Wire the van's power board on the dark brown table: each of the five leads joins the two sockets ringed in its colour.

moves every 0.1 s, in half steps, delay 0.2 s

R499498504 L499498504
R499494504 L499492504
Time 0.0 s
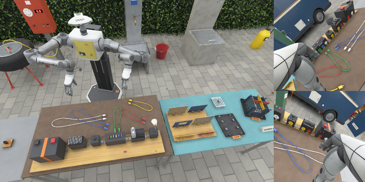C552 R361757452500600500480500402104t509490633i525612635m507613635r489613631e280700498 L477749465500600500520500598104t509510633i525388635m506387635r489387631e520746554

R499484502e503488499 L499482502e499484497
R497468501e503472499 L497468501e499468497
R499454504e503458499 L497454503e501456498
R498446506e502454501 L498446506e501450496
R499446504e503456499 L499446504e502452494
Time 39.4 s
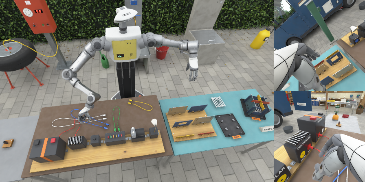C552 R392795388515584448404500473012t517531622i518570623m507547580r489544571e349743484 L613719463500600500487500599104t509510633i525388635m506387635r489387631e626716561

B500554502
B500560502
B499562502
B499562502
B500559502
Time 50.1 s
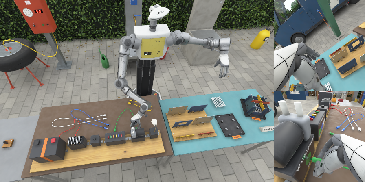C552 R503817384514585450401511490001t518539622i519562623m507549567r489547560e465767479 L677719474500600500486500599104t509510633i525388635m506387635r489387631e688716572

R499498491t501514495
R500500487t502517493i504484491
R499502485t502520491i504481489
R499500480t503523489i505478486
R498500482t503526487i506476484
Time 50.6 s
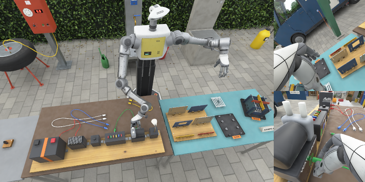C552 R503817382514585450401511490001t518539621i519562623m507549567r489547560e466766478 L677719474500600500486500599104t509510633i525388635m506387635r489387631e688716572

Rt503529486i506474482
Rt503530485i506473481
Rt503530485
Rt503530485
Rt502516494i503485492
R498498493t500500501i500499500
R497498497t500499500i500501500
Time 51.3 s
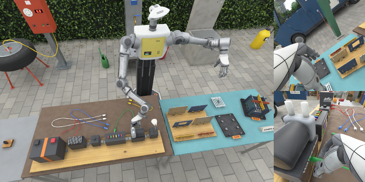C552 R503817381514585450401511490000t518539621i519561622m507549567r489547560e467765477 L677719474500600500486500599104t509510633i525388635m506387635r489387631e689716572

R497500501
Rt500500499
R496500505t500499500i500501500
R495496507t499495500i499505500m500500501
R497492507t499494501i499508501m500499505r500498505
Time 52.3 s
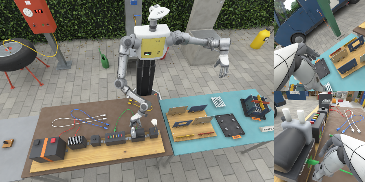C552 R502813384514585449401511490012t516531622i518570623m507547575r489545565e464766479 L677719474500600500486500599104t509510633i525388635m506387635r489387631e688716572

R400488522498518506500e449500521
R393498517497518507500e449498521
R394508516499516508500e463506531
R403520515500516506500e480514535
R415536515498514506500
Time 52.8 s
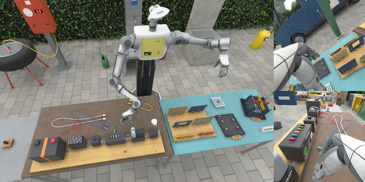C552 R478808390503584446400505503011t517531622i518571623m507547580r489544571e450766484 L677719474500600500486500599104t509510633i525388635m506387635r489387631e688716572

R427548513498514506500
R432552511499512504500
R443546510499510504500
R460532509
R479516505499504502500
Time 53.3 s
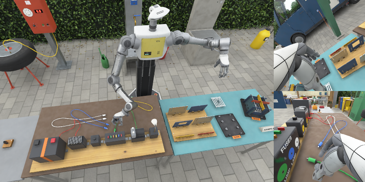C552 R458817392493584446401502514011t517531622i518571623m507547580r489544571e445769492 L677719474500600500486500599104t509510633i525388635m506387635r489387631e688716572

R490506503
hold
hold
hold
hold
R498502495
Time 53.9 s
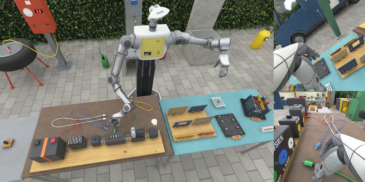C552 R453822393490584446402500518011t517531622i518571623m507547580r489544571e445770493 L677719474500600500486500599104t509510633i525388635m506387635r489387631e688716572

R496508483500498500500
R495514474500496500500e509490476
R495520468e513488471
R495524474
R497526486
R497520497
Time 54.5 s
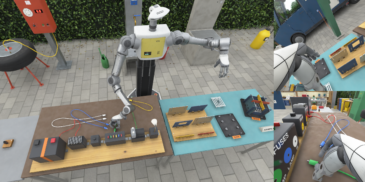C552 R452825388491584446401500516011t517531622i518571623m507547580r489544571e447768489 L677719474500600500486500599104t509510633i525388635m506387635r489387631e688716572

R497510501
hold
Rt500499501
R497506501
hold
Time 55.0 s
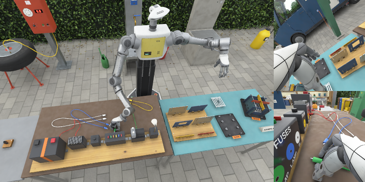C552 R452829386491584446401500516011t517532622i518571623m507547580r489544571e450768487 L677719474500600500486500599104t509510633i525388635m506387635r489387631e688716572

Rt500500501i500499501
Rt500504501i500496501
hold
Rt500504500i500495500
Rt501504500i501495500
Rt501504500
Ri500499501
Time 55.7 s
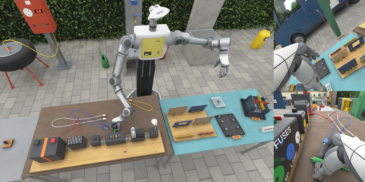C552 R452829386491584446401500516005t517536622i518567623m507547580r489544571e450768487 L677719474500600500486500599104t509510633i525388635m506387635r489387631e688716572

Rt501510497i502490495m500500499r500500499
Rt502521491i504479488m500500497r500500497
Rt503530485i506471480m500500496
Rt503529485r500500497
Rt503530485m500500497r500500497
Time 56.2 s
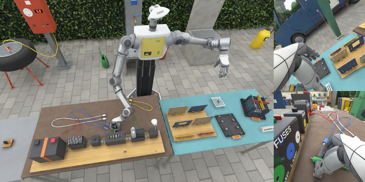C552 R452830386491584446401500516000t518539621i519562623m507547578r489544570e450768487 L677719474500600500486500599104t509510633i525388635m506387635r489387631e688716572

Rt503530485i506473482m500500497r500500497
Rt503530486m500500497r500501497
Rt503530486m500500497r500501497
R497504503t503530485m500500497r500501497
Rt503530485m500500497r500501497
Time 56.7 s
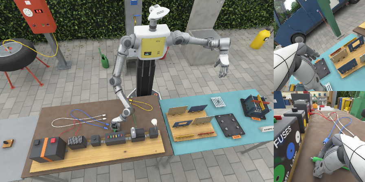C552 R452830386491584446401500516000t518539621i519562622m507547573r489544565e450768487 L677719474500600500486500599104t509510633i525388635m506387635r489387631e688716572

R497496503t503530485m500501497
R497486503t503530485r500501498
R499466502501498498500t503528486i506475483m500501498r500501499
R505448504501494498500t502523490i504479488m500501498r500501498
R516430504501490496500t501518493i503484492m500501498r500501498e471488504
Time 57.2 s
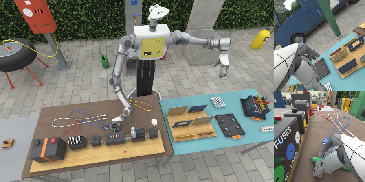C552 R452829386491584446401500516000t518539621i519562622m507548569r489546561e449768487 L677719474500600500486500599104t509510633i525388635m506387635r489387631e688716572

R526422504500486494500t501515494i503486493r500501499e468486501
R537440505501480492500t501518492i502483490
R543470505502476490500t502522490i501480488m500500501r500500501
R541504498502476490500t503524488i502477485
R537526493503480493500t503527486i503475483
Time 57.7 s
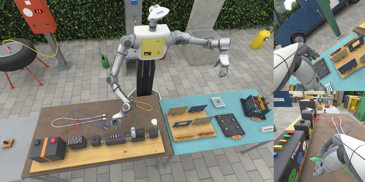C552 R458812387501584447400504505000t518539622i522562623m507549566r489547559e442766489 L677719474500600500486500599104t509510633i525388635m506387635r489387631e688716572

R525528486502488494500t503524488i504477486
R514516480500494496500t504527486i505475483
R505506481t504530484i506473481
R500502487500498500500t504528486i506474483
Rt503523489i505479487m500500499
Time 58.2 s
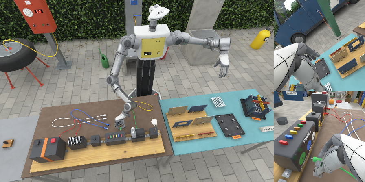C552 R467816384514585449401510490000t518540622i519562623m507549567r489547560e443766489 L677719474500600500486500599104t509510633i525388635m506387635r489387631e688716572

Rt502518492i503484491m500500498r500501499
Rt501513495i502488494m500500499r500500499
Rt501513495
Rt501513494i499487493m500500501r500499501
hold
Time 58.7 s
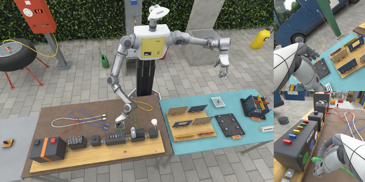C552 R468817382514585449401510490000t518539622i522562623m507549566r489548559e444766487 L677719474500600500486500599104t509510633i525388635m506387635r489387631e688716572

hold
R501498496
R503498493
R502498490
R502498490e506492485
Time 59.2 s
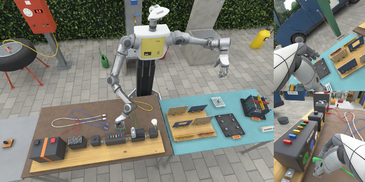C552 R468817381514585449401510490001t518539621i519562623m507549567r489547560e445766487 L677719474500600500486500599104t509510633i525388635m506387635r489387631e688716572

R500498489
R499498491
R501498492
R501498492
R500500489t502515494i503486493m500500501
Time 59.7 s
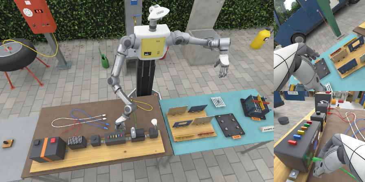C552 R469817378514585449401510490001t518539621i519562623m507549567r489547560e446764484 L677719474500600500486500599104t509510633i525388635m506387635r489387631e688716572

R499500485t502519493i503483491
R501500481t502522491i504480489
R501500479t503525489i502478486
R502500484t504527486i501475483
Rt505531483i505473481
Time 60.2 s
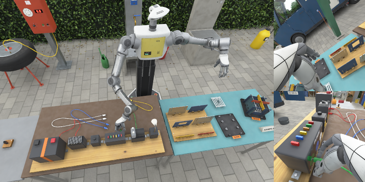C552 R469817376514585449401510490000t518539622i523562623m507549568r489547560e448764482 L677719474500600500486500599104t509510633i525388635m506387635r489387631e688716572

Rt504531483
Rt505531484i506474482
Rt503524488i504479487
R499498497t501508497i502492497
R498498499t500499500i500500501
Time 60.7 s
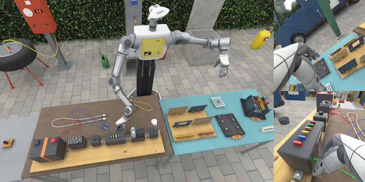C552 R469817375514585449401510490000t518539622i519561623m507549568r489547560e449764481 L677719474500600500486500599104t509510633i525388635m506387635r489387631e689716572

Ri499501500
R500500500t500499500
R498504506t500499500i500501500
R497506514t500497500i500503500
R496506516t499496500i499504500
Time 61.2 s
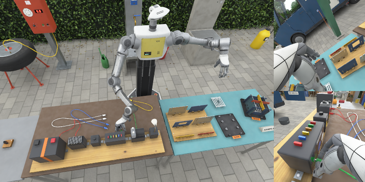C552 R469817375514585449401510490003t518537622i519563623m507549568r489547560e448764482 L677719474500600500486500599104t509510633i525388635m506387635r489387631e688716572

R494506515i499504499
Rt500499500i500502500m500500501r500499501
Rt500499500m500499506r500498505
Ri500501501m500498508r500499506
Rm500498508r500499506
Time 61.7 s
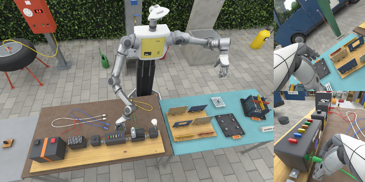C552 R469818378514585449401510490009t517533622i518568623m507549568r489546560e447765484 L677719474500600500486500599104t509510633i525388635m506387635r489387631e688716572

Rt500501501i500499501m500499507r500499507
Rt501504500i500496500
Ri500495500
Rt501505500i500495500
Rt500499500i501495500
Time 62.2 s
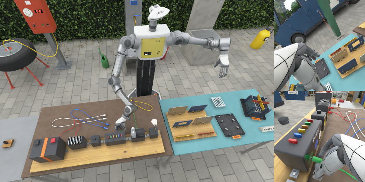C552 R469818378514585449401510490007t517534622i518567624m507547579r489544570e447765484 L677719474500600500486500599104t509510633i525388635m506387635r489387631e688716572

Rt500501500i500499500
Rt501512496i502489494m500500499r500500499
Rt503525489i505478486m500500497r500500497
Rt504532483i507471479m500500496
Rt504530484r500500497
